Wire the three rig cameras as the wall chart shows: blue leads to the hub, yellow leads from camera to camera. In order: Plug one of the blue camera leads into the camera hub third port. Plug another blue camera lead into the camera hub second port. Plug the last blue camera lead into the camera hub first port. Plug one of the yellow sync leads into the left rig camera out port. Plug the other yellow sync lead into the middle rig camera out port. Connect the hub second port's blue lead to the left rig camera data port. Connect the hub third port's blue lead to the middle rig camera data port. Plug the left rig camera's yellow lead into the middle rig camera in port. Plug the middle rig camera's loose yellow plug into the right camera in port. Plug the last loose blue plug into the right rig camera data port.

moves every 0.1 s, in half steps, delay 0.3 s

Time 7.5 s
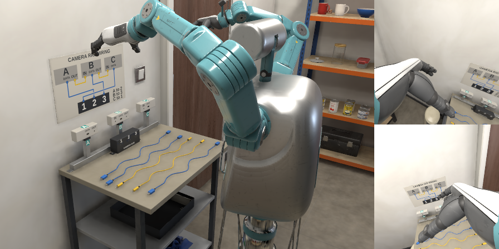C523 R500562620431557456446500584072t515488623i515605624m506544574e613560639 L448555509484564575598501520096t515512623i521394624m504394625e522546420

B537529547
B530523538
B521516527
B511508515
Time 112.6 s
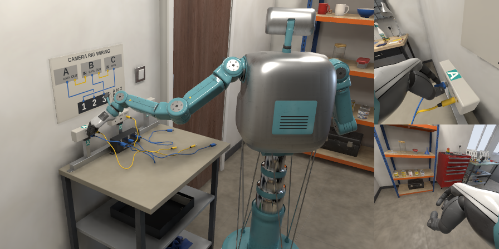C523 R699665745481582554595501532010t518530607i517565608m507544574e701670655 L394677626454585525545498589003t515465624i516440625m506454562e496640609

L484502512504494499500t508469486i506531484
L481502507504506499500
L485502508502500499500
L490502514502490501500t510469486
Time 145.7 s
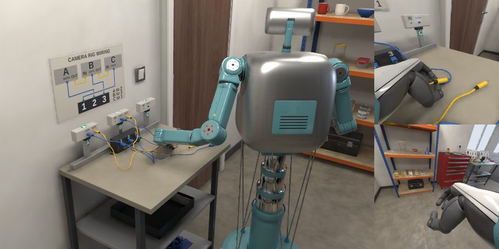C523 R699664745481582554595501532010t518530607i517565608m507544574e701670655 L486715667548580536556504417000t518461606i520451607m506455563e534659595

L504514493500494500500
L503510497
L501506498500498500500t501495497i501505496m500500501
Lt500502500i499496499m500499503
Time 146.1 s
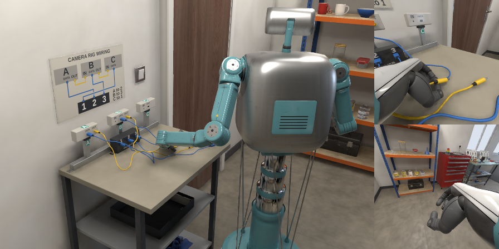C523 R699665745481582554595501532010t518530607i517565608m507544574e701670655 L488717665546580538560504420000t518461606i520451607m506455563e537659594

L500502500t500508500i498487500m500501508
Lt500510501i498484501m500502509
Lt500509502m500501507
Lm500501503
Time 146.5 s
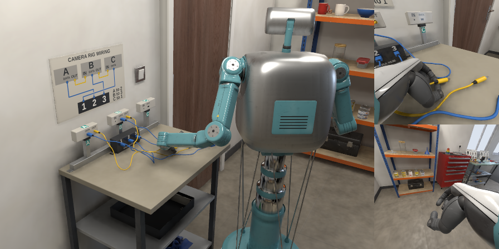C523 R699665745481582554595501532010t518530607i517565608m507544574e701670655 L488718665545580539561504421000t518462606i519448607m506455565e539660594

Lt500503500m500500502
Lt499502499
Lt499502499
hold
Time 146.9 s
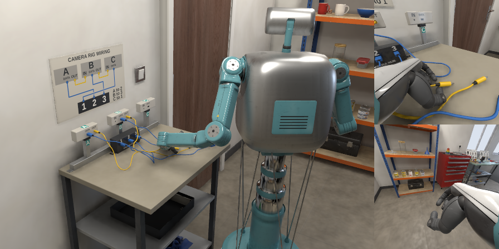C523 R699665745481582554595501532010t518530607i517565608m507544574e701670655 L488718665545580539561504421010t518471607i518434608m507457573e539660594

L500500500t499501500
hold
hold
hold
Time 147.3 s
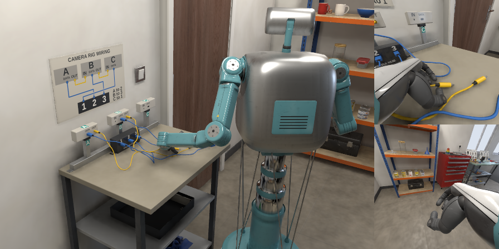C523 R699665745481582554595501532010t518530607i517565608m507544574e701670655 L488718665545580539561504421012t518473606i518434608m506457574e539660594

Lt500500501
hold
hold
hold
Lt499500500
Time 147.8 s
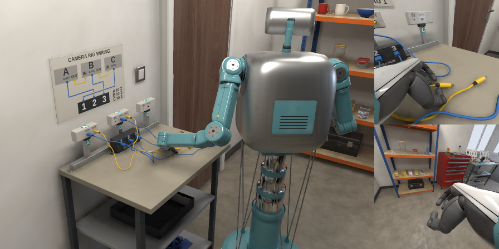C523 R699665745481582554595501532010t518530607i517565608m507544574e701670655 L488718665545580539561504421012t517473606i518434608m506457574e539660594

hold
L497500497
L491500493498498501500t500499500
L489498487496500505500
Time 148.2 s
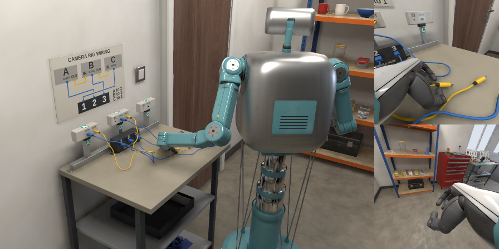C523 R699665745481582554595501532010t518530607i517565608m507544574e701670655 L488718665546580539561504421012t517472606i518434608m506457574e539660594

L488498482493500509500
L493494481491500510500
L501490482490502512500
L506490487491502510500
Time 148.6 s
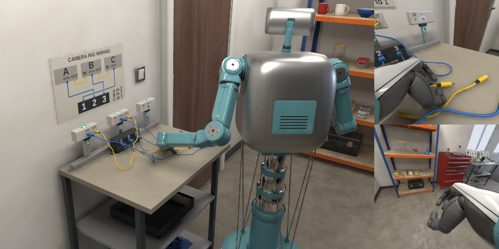C523 R699665745481582554595501532010t518530607i517565608m507544574e701670655 L486718663544582537561504421011t517472606i518434608m506457574e538659594

L504494495496500507500
hold
L500500500
hold
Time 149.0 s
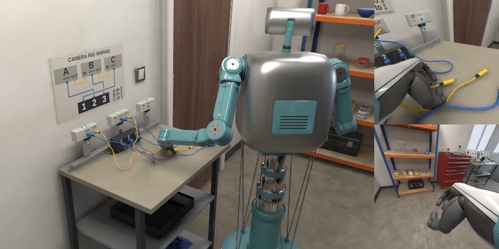C523 R699665745481582554595501532010t518530607i517565608m507544574e701670655 L486716659537587531560503420011t517471606i518434608m506457574e540657590

hold
L506500502498498501500
L513502506494496507500
L521502508491494510500
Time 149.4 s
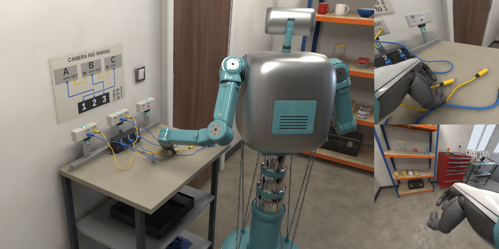C523 R699665745481582554595501532010t518530607i517565608m507544574e701670655 L486716659537587532560504420011t517471606i518434608m506457574e540656590

L524502511490492514500
L521502508491494510500
L513502506494496507500
L505500504
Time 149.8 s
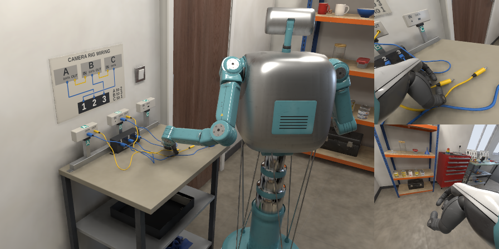C523 R699665745481582554595501532010t518530607i517565608m507544574e701670655 L489717660531591528563503422011t517471606i518434608m506457574e544656589

hold
hold
hold
hold
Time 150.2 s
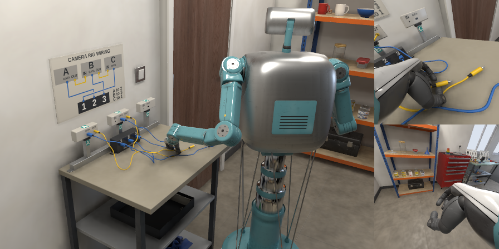C523 R699665745481582554595501532010t518530607i517565608m507544574e701670655 L491717661526593526565503424011t517471606i518434608m506457574e548656589

hold
hold
hold
hold
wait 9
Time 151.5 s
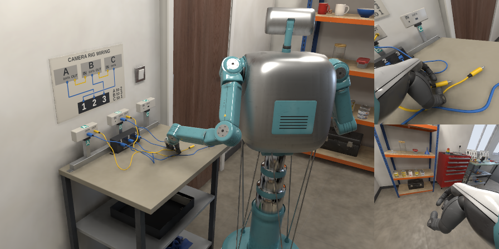C523 R699665745481582554595501532010t518530607i517565608m507544574e701670655 L491717661526593526565503424011t517471606i518434608m506457574e548656589

hold
hold
L500502500504508495500t500497500i500503500
L500504500510514488500t500497499i500504499
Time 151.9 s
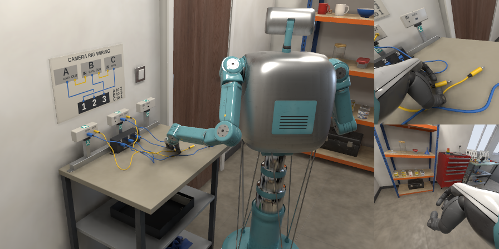C523 R699665745481582554595501532010t518530607i517565608m507544574e701670655 L491717661526593526565503424011t517471606i518434608m506457574e548656589

L500506500511518484500t500499500i500502500
L500506500511520482500t501498499i501503499
L500506500513522483500t501493497i501507497m500500497
L500504500513520485500t500501500i500501500m499500500
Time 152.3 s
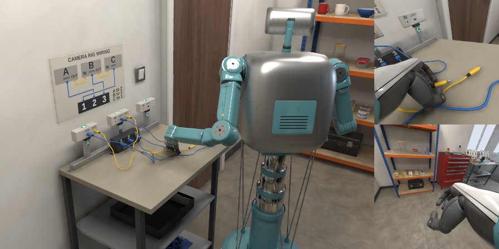C523 R699665745481582554595501532010t518530607i517565608m507544574e701670655 L491718661533590528560503420007t517469606i518437608m507457574e545656589

L499504502510514488500t499502501i499498501m500500501
L502504501t499504502
L502504501501502498500t499503502
hold
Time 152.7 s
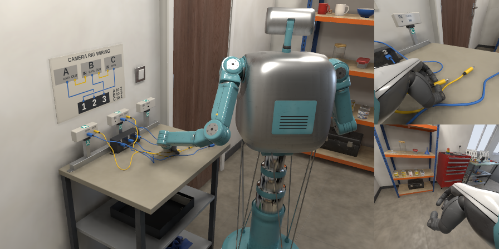C523 R699665745481582554595501532010t518530607i517565608m507544574e701670655 L492718662547583529548504412003t518467605i518440607m506457573e537657591

Lt499503502
hold
Lt499503502
L502504499
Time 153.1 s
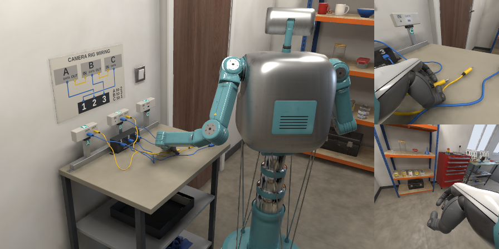C523 R699665745481582554595501532010t518530607i517565608m507544574e701670655 L492718662549582529546504411006t518468606i518438607m507457574e535657592

hold
Lt499497500i500505500
hold
Lt500497500i501505500
Lt500497500i501505500
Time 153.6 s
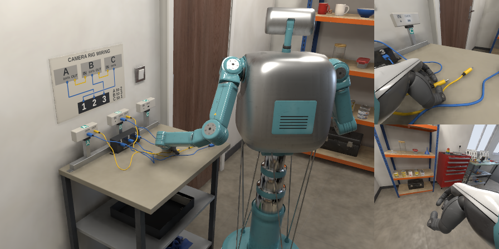C523 R699665745481582554595501532010t518530607i517565608m507544574e701670655 L492718662549582529546504411006t518468606i518438607m507457574e535657592

Lt499501500i500501500
Lt500496498i501505497m500500499
Lt500490495i502510494m500500497
Lt501486493i503513492
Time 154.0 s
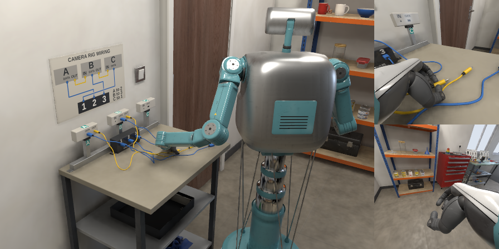C523 R699665745481582554595501532010t518530607i517565608m507544574e701670655 L492718662549582529546504411001t519466606i519443608m507457574e535657592

Li502513492m500500497
Lt501486493m500500497
Lm500500497
Li502514492m500500497
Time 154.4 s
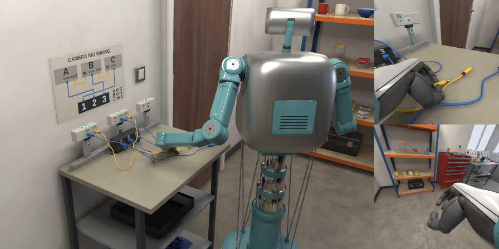C523 R699665745481582554595501532010t518530607i517565608m507544574e701670655 L492718662549582529546504411000t518465606i519444608m507457572e535657592

Lm500500497
L499498502
L490482506t501485492i502514491m500500497
L479464509500498500500
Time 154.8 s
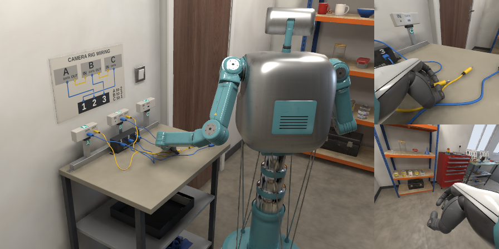C523 R699665745481582554595501532010t518530607i517565608m507544574e701670655 L492718662549582529546504411000t518465606i520444608m507457568e535657592

L471454508499488496500t501489494i502511493m500499498
L469452508498474493500t500493497i501507496m500499498
L467458507496466493500
L467464507496462491500t501492496i502508495m500499499
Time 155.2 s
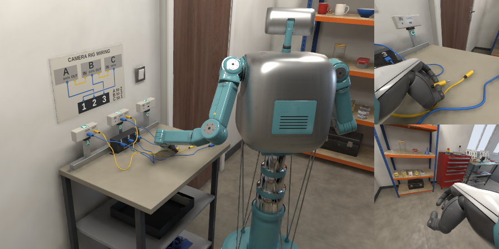C523 R699665745481582554595501532010t518530607i517565608m507544574e701670655 L490715663549582529547504412000t518465606i519445608m507457564e534656592

L464472509496462491500t501491495i502509494
L460476508496462491500t501492496i501508495
L459482507496460491500t501491496i501509495
L457484506496460491500t501492496i501508495
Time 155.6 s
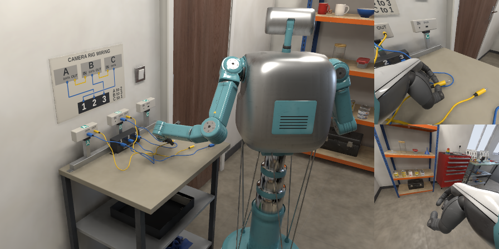C523 R699665745481582554595501532010t518530607i517565608m507544574e701670655 L483706665546580538565498424000t517465606i519445608m507455563e534654589

L457484504496462491500t501493497i501507496
L457482504496462491500
L458480503494460490500
L460478501494460490500t501492496
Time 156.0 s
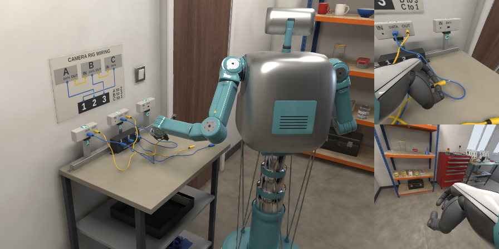C523 R699665745481582554595501532010t518530607i517565608m507544574e701670655 L474702666540578548583491445000t517465606i519445608m507455562e533653589

L461474497496460493500t502491495i502509494
L464472496496462493500t502489495i502510494
L464472494494462490500t502488494i503512493
L464470494494462490500t502486493i503513492
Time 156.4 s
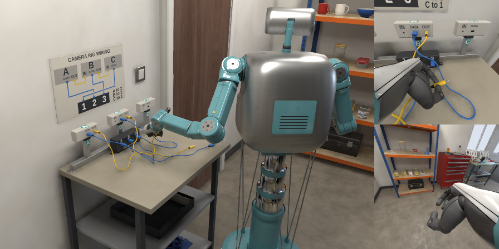C523 R699665745481582554595501532010t518530607i517565608m507544574e701670655 L465697667531578555594483471000t517465606i519445608m507455562e531653590

L466468495496460491500t502485492i503514491
L468466495496460491500
L469466493494462490500
L467468493494462490500
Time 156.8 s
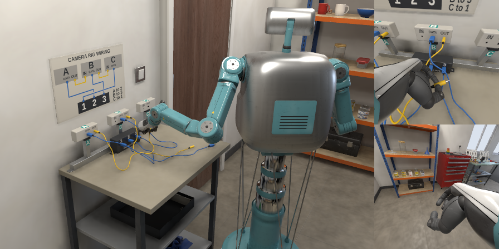C523 R699665745481582554595501532010t518530607i517565608m507544574e701670655 L457691666520578559597477498000t518464606i519445609m507455562e530655593

L466468495496462491500
L467470493496462491500t502487492i503513491
L465474492494462490500t502485491i503514490
L460478493494462490500
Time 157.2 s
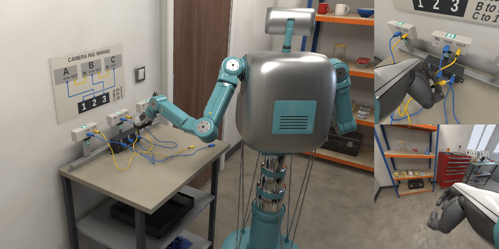C523 R699665745481582554595501532010t518530607i517565608m507544574e701670655 L450684665508579561592470526000t518464606i519445609m507455562e525657597

L457484492494462492500t501489494i502511493
L457492492494462492500t501493497i502507496
L457504492494460490500
L456512494494460490500
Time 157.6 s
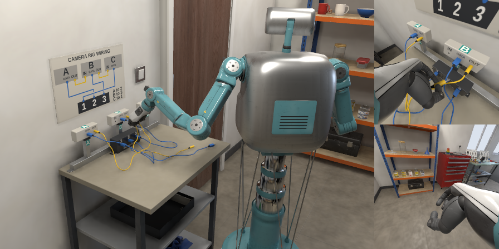C523 R699665745481582554595501532010t518530607i517565608m507544574e701670655 L442679663497580559579465551000t518464606i519445609m507455562e517657604

L452516499494464492500t502491495i500509495
L451516503496470493500t502490494i500510494
L460510508497480495500t502488493i500511493
L474504509t502487493i501512492
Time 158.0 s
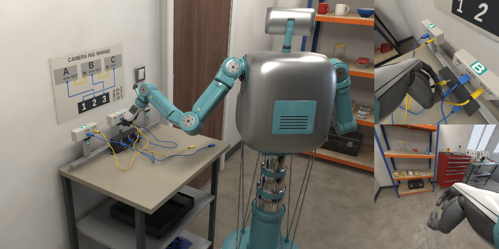C523 R699665745481582554595501532010t518530607i517565608m507544574e701670655 L432679661486583554559463572000t517465607i520445609m507455562e509655612

L488500507t502488494i502511493
Lt501492496i499508495
L500500500t501493496
Li501507496
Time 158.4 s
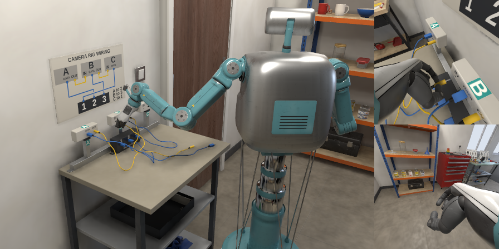C523 R699665745481582554595501532010t518530607i517565608m507544574e701670655 L424681663482585550546462581000t518464607i521445609m507455562e502653619

hold
hold
hold
hold
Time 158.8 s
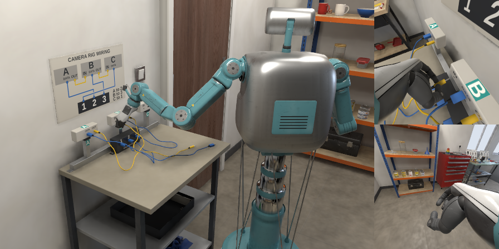C523 R699665745481582554595501532010t518530607i517565608m507544574e701670655 L423681663482585550546462581000t518464606i519445609m507455562e502653620

hold
L496498501500508500500
L491496504499514498500
L490498506499512498500
L491500504
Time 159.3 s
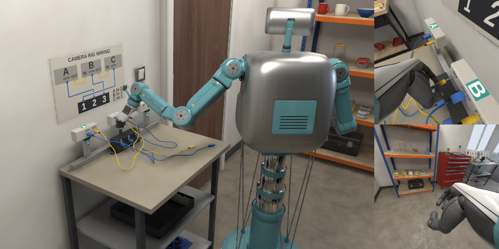C523 R699665745481582554595501532010t518530607i517565608m507544574e701670655 L423681663482585550546462580000t518464606i519445609m507455562e502653620

L493500504
L493498504
L495500505
L497500503
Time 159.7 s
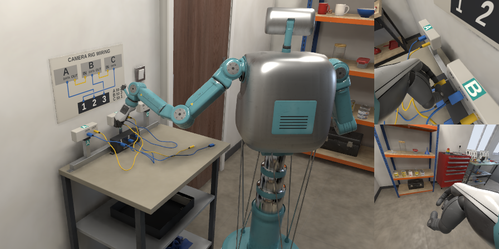C523 R699665745481582554595501532010t518530607i517565608m507544574e701670655 L421681664486585551551462577000t518464606i519445609m507455562e500651620

L498500501
hold
hold
hold
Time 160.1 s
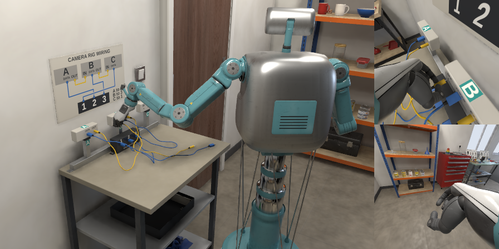C523 R699665745481582554595501532010t518530607i517565608m507544574e701670655 L421681665486585551551462577000t518464606i519445609m507455562e499650621

L497500503498496499500t501492496i502508495
L492500506499494498500t501491496
L490498507499494498500t501490495i502510494
L488498507499492498500t502488494i502511493
L487498509499492498500t503487493i502513492
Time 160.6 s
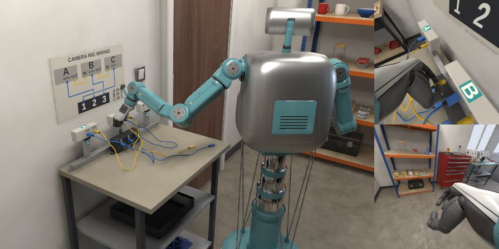C523 R699665745481582554595501532010t518530607i517565608m507544574e701670655 L420681665486586550550463578000t518464606i519445609m507455562e499650621

L489500509499492498500t503485491i503514490
L487498509499492498500t504483490i504516489
L487498511499490498500t504482489i504518487e484484512
L485500508500498500500
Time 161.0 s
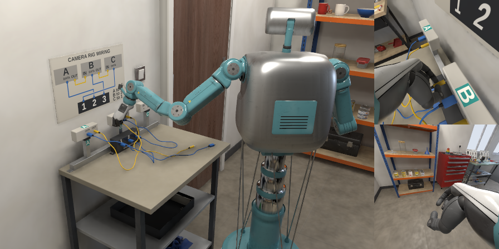C523 R699665745481582554595501532010t518530607i517565608m507544574e701670655 L419681666485586548545462581000t517464606i519445609m507455562e497649624

L484502506501506504500
L488502505499504502500
L490500506498496499500
hold
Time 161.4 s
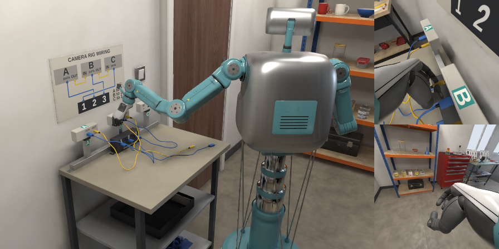C523 R699665745481582554595501532010t518530607i517565608m507544574e701670655 L418681667485587547542462583000t516464606i519445609m507455562e495647626

hold
L493502502502504501500
L498502501503508503500
L501502498503510503500
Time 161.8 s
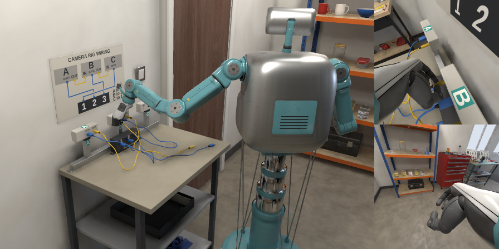C523 R700665745481582554595501532010t518530607i517565608m507544574e701670655 L418681667484587546541463583000t516464606i519445609m507455562e495647626

L503502497501508502500
hold
Lt504483490i504516489
Lt503487493i503512492
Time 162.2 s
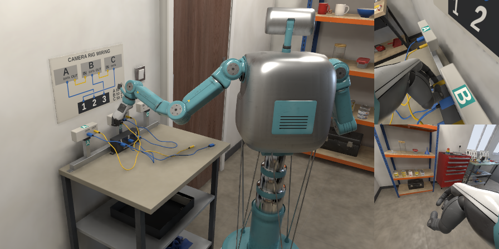C523 R699665745481582554595501532010t518530607i517565608m507544574e701670655 L418681666485586549546462580000t517464606i519445609m507455562e496648624

Lt503491496i502508495m500500499
L501500498t502489495i502510494
L500500500t501494497i501505497m499500500
L498500501t499500500i499500500m500500501
L497500503t500501500i500499500
L497502503t500502500i500498500
L498502501t501502500i500498500
Lt500503500i499497500
